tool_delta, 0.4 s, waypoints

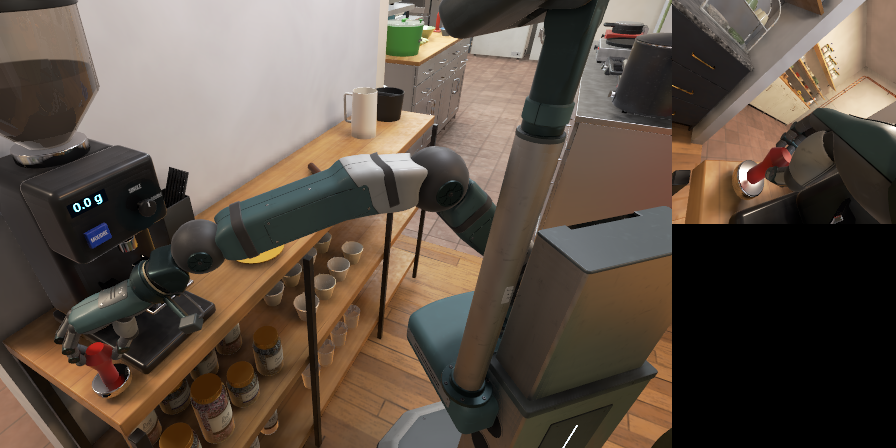R -358 491 383, -36 93 -1, -87 -34 -36, 29, tips 15 24 124, 21 68 125, 4 68 125. Camera 554, 0 56 83, 100 0 0

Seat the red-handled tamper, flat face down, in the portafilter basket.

R506449429500503503485t502524492i499483495m501492497
